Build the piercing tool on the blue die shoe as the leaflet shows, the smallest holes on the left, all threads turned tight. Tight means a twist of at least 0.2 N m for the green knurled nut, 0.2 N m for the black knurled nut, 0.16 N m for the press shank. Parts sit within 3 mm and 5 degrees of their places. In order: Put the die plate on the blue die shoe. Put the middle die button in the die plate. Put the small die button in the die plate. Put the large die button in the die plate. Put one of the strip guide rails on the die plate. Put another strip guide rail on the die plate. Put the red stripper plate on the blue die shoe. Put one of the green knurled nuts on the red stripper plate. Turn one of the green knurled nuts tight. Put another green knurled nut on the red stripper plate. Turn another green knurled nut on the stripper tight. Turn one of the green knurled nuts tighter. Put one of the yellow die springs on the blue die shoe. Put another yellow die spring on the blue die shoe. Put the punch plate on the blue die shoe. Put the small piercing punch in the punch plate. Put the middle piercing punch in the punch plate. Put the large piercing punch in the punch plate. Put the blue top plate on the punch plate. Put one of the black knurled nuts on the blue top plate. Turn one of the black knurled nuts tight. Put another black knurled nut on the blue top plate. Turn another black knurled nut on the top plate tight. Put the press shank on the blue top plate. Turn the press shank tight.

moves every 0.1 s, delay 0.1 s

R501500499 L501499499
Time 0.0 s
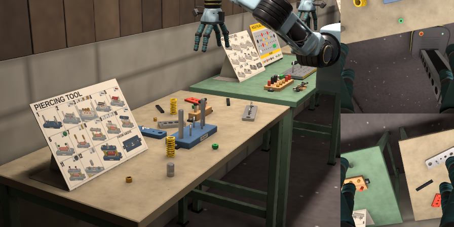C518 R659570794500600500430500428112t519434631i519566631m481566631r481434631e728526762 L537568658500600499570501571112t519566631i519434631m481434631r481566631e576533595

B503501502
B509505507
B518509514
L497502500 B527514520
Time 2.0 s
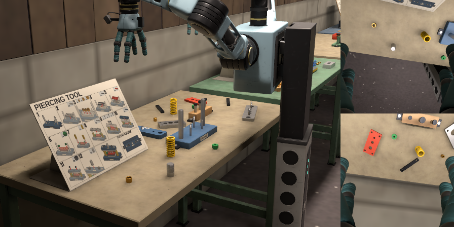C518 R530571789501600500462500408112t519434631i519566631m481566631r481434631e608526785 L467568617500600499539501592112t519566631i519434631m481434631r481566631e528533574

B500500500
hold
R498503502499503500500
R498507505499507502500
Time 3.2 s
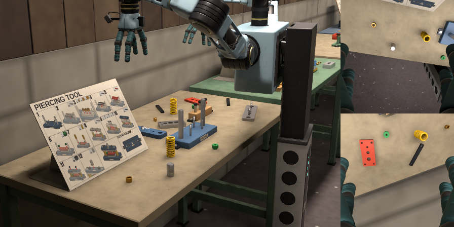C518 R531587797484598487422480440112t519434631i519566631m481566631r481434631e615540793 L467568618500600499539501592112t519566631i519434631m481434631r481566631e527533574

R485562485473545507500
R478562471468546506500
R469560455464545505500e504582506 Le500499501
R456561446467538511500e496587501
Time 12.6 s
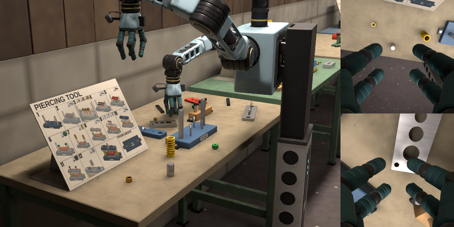C518 R502650724500600500469500595030t519476630i519522630m481522630r481480630e551579781 L468568617500600499539501592035t519526631i519474631m481474631r481525631e528533574

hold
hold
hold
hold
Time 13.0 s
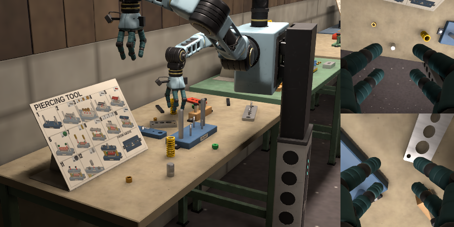C518 R504643720500600500460500592038t519473631i519527631m481527631r481473631e550576780 L468568618500600499539501592035t519526631i519474631m481474631r481525631e528533574

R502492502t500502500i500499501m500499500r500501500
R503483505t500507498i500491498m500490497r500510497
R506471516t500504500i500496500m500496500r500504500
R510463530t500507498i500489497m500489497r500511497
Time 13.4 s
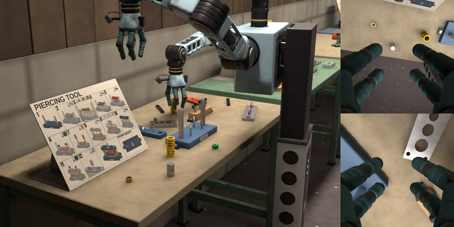C518 R505640720500600500460500592030t519477630i519523630m481523630r481477630e551575781 L468568618500600499539501592035t519526631i519474631m481474631r481525631e528533574

R515468548500499500500t500499501i500501501m500501501r500499501
R520478562
R523489571500498500500
R524496575
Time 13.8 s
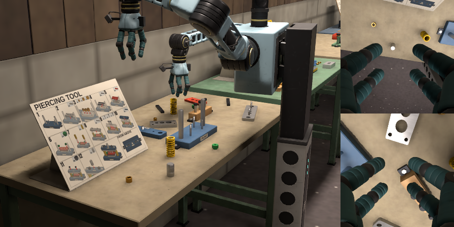C518 R508631732499600499459500591027t519478631i519521630m481521630r481479630e560571789 L468568618500600499539501592035t519526631i519474631m481474631r481525631e528533574

R524499575501498499500
R524501572
R520509560501499499500
R516518546
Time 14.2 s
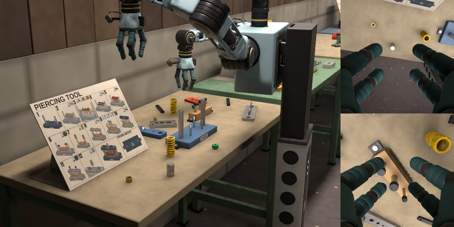C518 R516630758500600499458500591030t519477631i519523631m481523631r481478631e579571799 L468568618500600499539501592035t519526631i519474631m481474631r481525631e527533574

R510524529
R506524515
R503517506
hold
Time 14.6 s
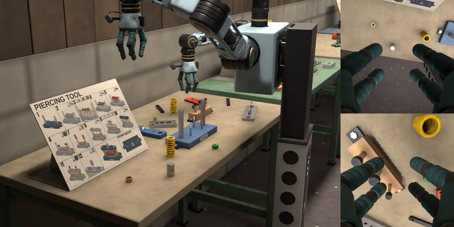C518 R519637768500600500457500590030t519477631i519523631m481523631r481477631e588573801 L468568618500600499539501592035t519526631i519474631m481474631r481525631e527533574

hold
R501501500
hold
hold
hold
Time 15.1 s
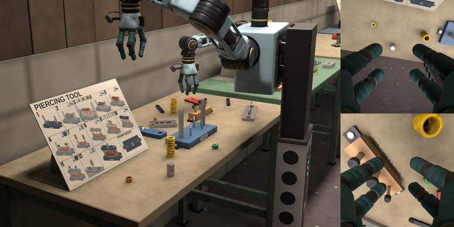C518 R519638768500600500457500590030t519477631i519523631m481523631r481477631e588574801 L468568618500600499539501592035t519526631i519474631m481474631r481525631e527533574

hold
R501500499
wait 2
L501500499
L500503498500499501500
L498509494499496503500
L495517490499494505500
L493526487499491508500
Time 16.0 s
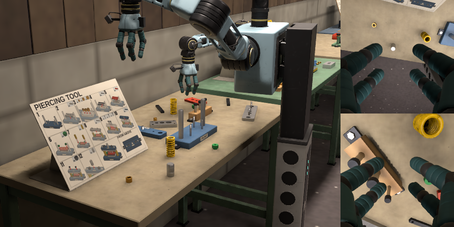C518 R519638768500600500457500590030t519477631i519523631m481523631r481477631e588574801 L468568617500600499538501592035t519526631i519474631m481474631r481525631e528534574

L490534487499490511500e505522484
Re498496500 L488543491500489514500e505528482
L486550499502490516500
R500499500 L486554513505493519500
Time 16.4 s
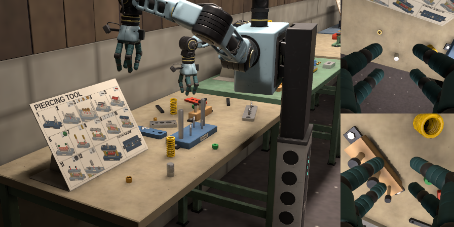C518 R519638768500600500457500590030t519477631i519523631m481523631r481477631e588574801 L464579613489599497527506596035t519526631i519474631m481474631r481525631e529541569

R501499500500499500500 L481558530510498521500e495549484
L472561547517506522500e489553489
R501500500 L464564561523515522500e483556495
L463565576527522523500e480558501
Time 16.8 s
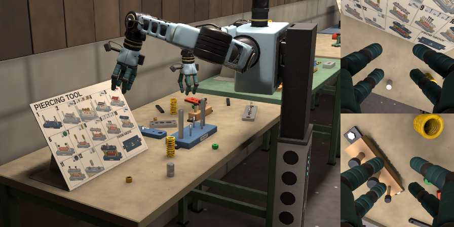C518 R519638768500600500457500590030t519477631i519523631m481523631r481477631e588573801 L457597620468595505522502598035t519526631i519474631m481474631r481525631e528555563

Re499500501 L471562591530528525500e478558507
L483550605531533530500e477555513
L488521610528539543500e477551519
L491483609524543560500e477545522
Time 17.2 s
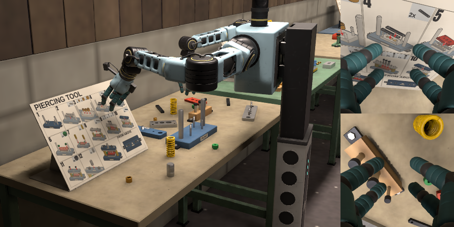C518 R519638768500600500457500590030t519477631i519523631m481523631r481477631e588573801 L445617647453577543549482585035t519526631i519474631m481474631r481525631e521575565

L501451604521545575500e478542525
L524433598520546585500
L556430590520547590500
L588437581521547594500e478537537
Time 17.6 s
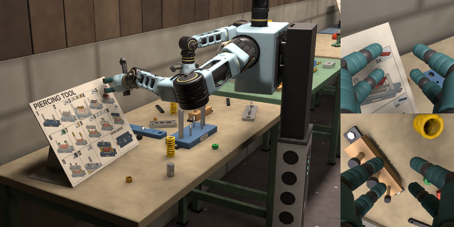C518 R519638768500600500457500590030t519477631i519523631m481523631r481477631e588573801 L443610678446532578584508554035t519526631i519475631m481475631r481525631e514589573

L606449576519546600500e472534548
L612465573517543606500
L610485571516540611500
L604509566516540611500
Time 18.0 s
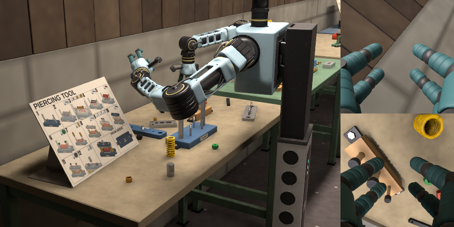C518 R519638768500600500457500590030t519477631i519523631m481523631r481477631e588573801 L474587708501473596544587524035t519526631i519474631m481475631r481525631e505599586

L595531556515542609500
L579550543513545605500e464465583
L557562530510548599500e472456579
L531566518505549592500e481452574
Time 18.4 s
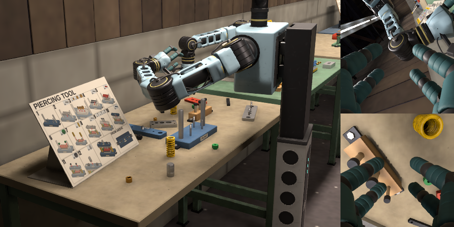C518 R519639768500600500457500590030t519477631i519523631m481523631r481477631e588573801 L507593727565500576449574544035t519526631i519474631m481475631r481525631e493597612

L505562508500549585500
L483552502495547577500
L467539497491543569500
L457524495488538560500e506456547
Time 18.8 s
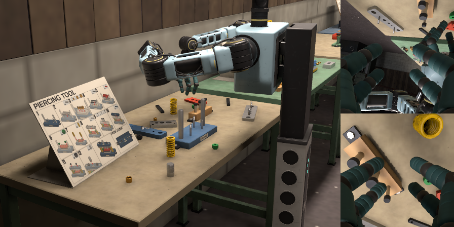C518 R519638768500600500457500590030t519477631i519523631m481523631r481477631e588573801 L515613732569558543438516576035t519526631i519474631m481475631r481525631e488583634

L454510495487532552500e510462541
L457500495487525543500e511468533
L464494496489519535500e510474526
L472492496491514526500e508483518
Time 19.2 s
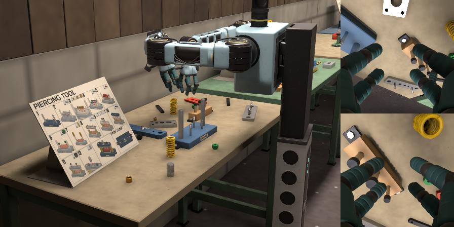C518 R519639768500600500457500590030t519477631i519523631m481523631r481477631e588573801 L499622730524597510476496597035t519526631i519474631m481475631r481525631e491570648

L482493497494509517500
hold
hold
hold
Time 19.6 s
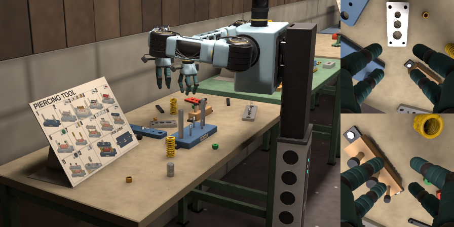C518 R519639768500600500457500590030t519477631i519523631m481523631r481477631e588573801 L491620729501600500489500599035t519526631i519474631m481475631r481525631e493565652

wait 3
L501499498
L500500497
hold
L500500497
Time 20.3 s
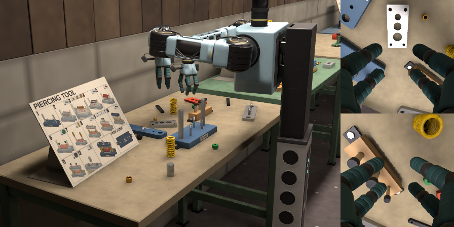C518 R519639768500600500457500590030t519477631i519523631m481523631r481477631e588573801 L490620729500600500489500599035t519526631i519474631m481475631r481525631e493565652

hold
hold
hold
L501507499t500511501i500489500m500489500r500512500
L501518499t500517501i500483500m500482500r500518500
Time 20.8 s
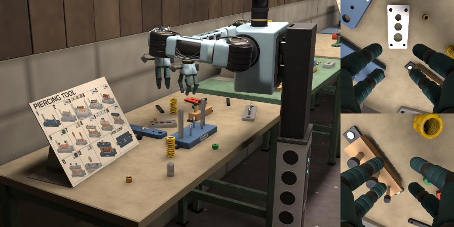C518 R519639768500600500457500590030t519477631i519523631m481523631r481477631e588573801 L490620729500600500489500599035t519526631i519474631m481475631r481525631e493565652

L501536499t500515500
L500553499
L500565498500500501500
L501567498i500498500
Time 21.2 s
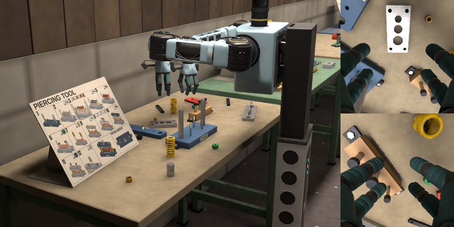C518 R519639768500600500457500590030t519477631i519523631m481523631r481477631e588573801 L490630729500600500489500599067t519542631i519459631m481458631r481541631e492569652

L501557498
L501542498
L501524498
hold
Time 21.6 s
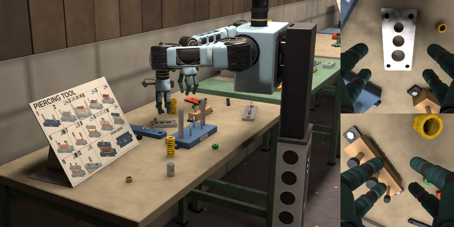C518 R519639768500600500457500590030t519477631i519523631m481523631r481477631e588573801 L490649729500600499489501599070t519543631i519457631m481457631r481543631e494578654

hold
L501501499500500500500
hold
hold
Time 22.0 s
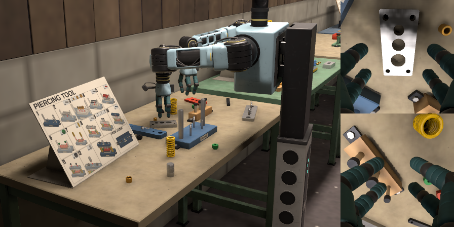C518 R519639768500600500457500590030t519477631i519523631m481523631r481477631e588573801 L490652729500600500489500599070t519543631i519457631m481457631r481543631e494580654

hold
L500502499
L500506499
L500514499
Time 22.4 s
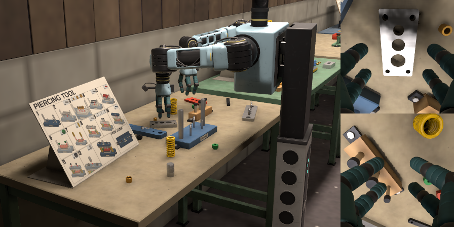C518 R519639768500600500457500590030t519477631i519523631m481523631r481477631e588573801 L490652729500600500489500599070t519543631i519457631m481457631r481543631e494580654

L499521499
L500526499
L500526500t500494500i500505500m500506500r500494500
L500522499t500488500i500512500m500512500r500488500
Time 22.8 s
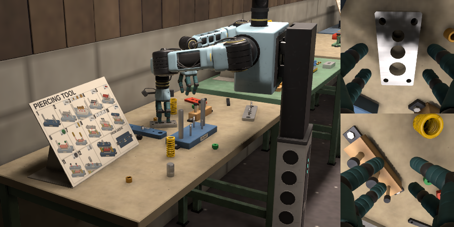C518 R519639768500600500457500590030t519477631i519523631m481523631r481477631e588573801 L490658729500600499489501599070t519543631i519457631m481457631r481543631e495583655

L500516499t500488500m500512500
Lt500493500i500507500m500507500r500493500
Lt500493499i500511498m500511498r500489498
L501502498t500482495i500528492m500528492r500473492
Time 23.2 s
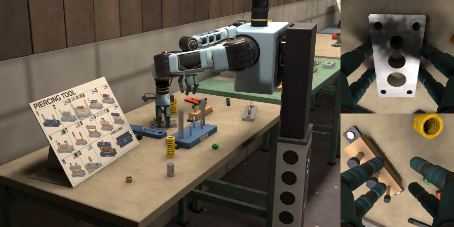C518 R519638768500600500457500590030t519477631i519523631m481523631r481477631e588573801 L490664729500600499489501599052t519534631i519465631m481465631r481534631e496586656

Lt500472491i500542484m500542484r500459484
Li500541483m500541483
Lm500541484r500460484
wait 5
L501500498
L501496498
L501491498500499500500
L503480496501498500500
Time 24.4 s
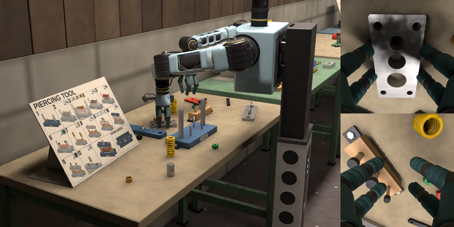C518 R519639768500600500457500590030t519477631i519523631m481523631r481477631e588573801 L490664729500600499489501599049t519532630i519467631m481467631r481532631e496586656

L505467493501496500500
L511456486500492500500
L516448480500488500500
L521445473500483500500
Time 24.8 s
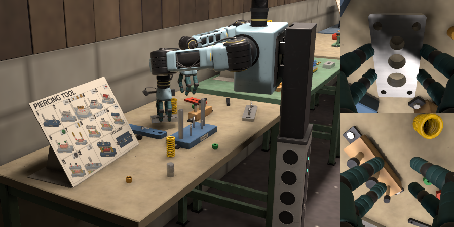C518 R519639768500600500457500590030t519477631i519523631m481523631r481477631e588573801 L491657727500600500485500599049t519532630i519467631m481467631r481532631e494582653

L525445467499479500500
L528451464499477500500
L529458462499476500500
L530469462499476500500
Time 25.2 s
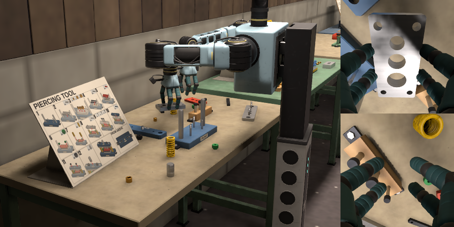C518 R519639768500600500457500590030t519477631i519523631m481523631r481477631e588573801 L499639717499600501462499592049t519532630i519467631m481467631r481532631e489573643

L530479462499475499500
L530488462499475499500
L529494463499475499500e497494474
L529497463499476499500e498496475
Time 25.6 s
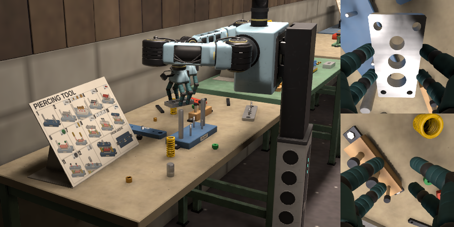C518 R519639768500600500457500590030t519477631i519523631m481523631r481477631e588573801 L509633705499600501438499579049t519532630i519467631m481467631r481532631e487569633

L528498464499477500500e499496478
L526500468499479500500e499499480
L521503473499483500500e500501485
L516512480500488499500e501505491
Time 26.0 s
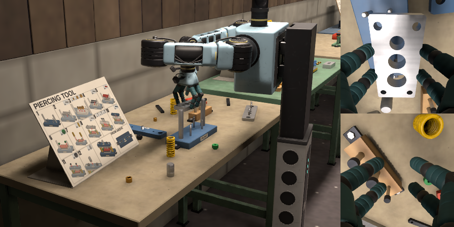C518 R519639768500600500457500590030t519477631i519523631m481523631r481477631e588573801 L516633696499600500422499563049t519532630i519467631m481467631r481532631e487568626

L510518487500492499500
L506519493
L503516496
hold
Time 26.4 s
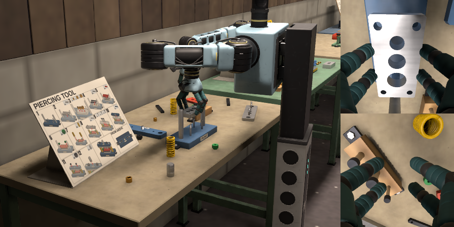C518 R519639768500600500457500590030t519477631i519523631m481523631r481477631e588574801 L520639691500600500416500554049t519532630i519467631m481467631r481532631e487570623

L501504498
L501500499
hold
hold
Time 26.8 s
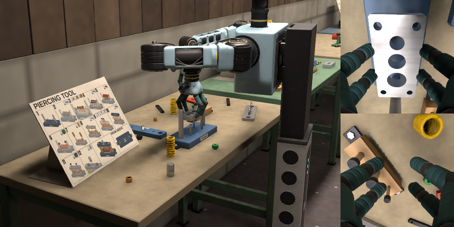C518 R519639768500600500457500590030t519477631i519523631m481523631r481477631e588574801 L520641690500600500416500554049t519532630i519467631m481467631r481532631e487572623

hold
L502501500
L502504500500500501500
L502506500
L502507499
L501506499
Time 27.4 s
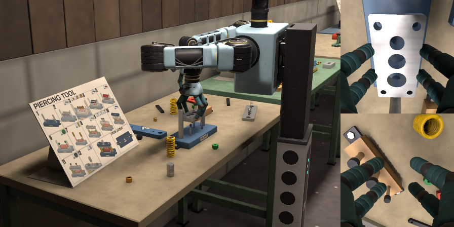C518 R519639768500600500457500590030t519477631i519523631m481523631r481477631e588574801 L520642691500600500416500554049t519532630i519467631m481467631r481532631e487573624

L501506499
L501505499
L501504499
hold
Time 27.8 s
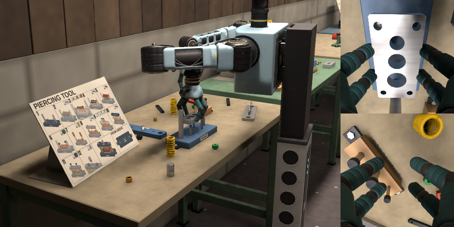C518 R519638768500600500457500590030t519477631i519523631m481523631r481477631e588574801 L520645691500600500416500554049t519532630i519467631m481467631r481532631e487574624

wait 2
L501500499
L501497499
L501493499
L501491499
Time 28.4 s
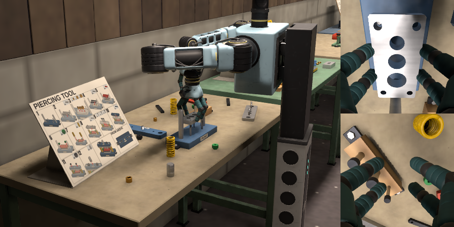C518 R519639768500600500457500590030t519477631i519523631m481523631r481477631e588574801 L520645691500600500416500554049t519532630i519467631m481467631r481532631e487574624

L501491499
hold
hold
L501497499
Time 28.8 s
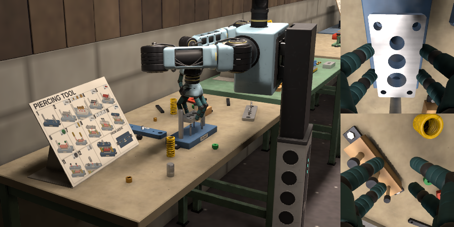C518 R519639768500600500457500590030t519477631i519523631m481523631r481477631e588574801 L520643691500600500416500554049t519532630i519467631m481467631r481532631e487573624

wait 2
L501500499500501500500
L501502499
L501504498
L501504499
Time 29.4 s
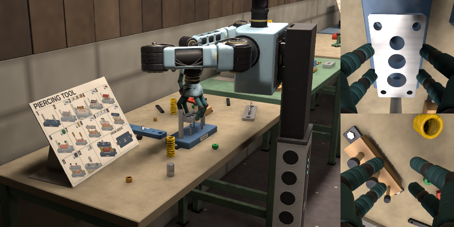C518 R519639768500600500457500590030t519477631i519523631m481523631r481477631e588574801 L520643691500600500416500554049t519532630i519467631m481467631r481532631e487573624

L501504499
L501504499
L501503499
hold
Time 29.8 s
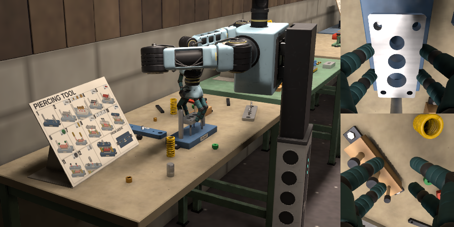C518 R519638768500600500457500590030t519477631i519523631m481523631r481477631e588574801 L520645690500600500416500554049t519532630i519467631m481467631r481532631e487574624

hold
hold
L501501499
L501505499
L501511499
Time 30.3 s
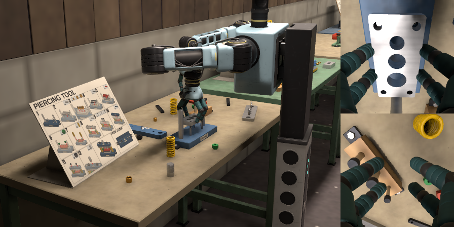C518 R519638768500600500457500590030t519477631i519523631m481523631r481477631e588574801 L520646690500600500416500554049t519532630i519467631m481467631r481532631e487575624

L501517499
L501520500
L501523500t500480495i500532490m500532490r500469490
L501520500t500493499i500511498m500511498r500489498
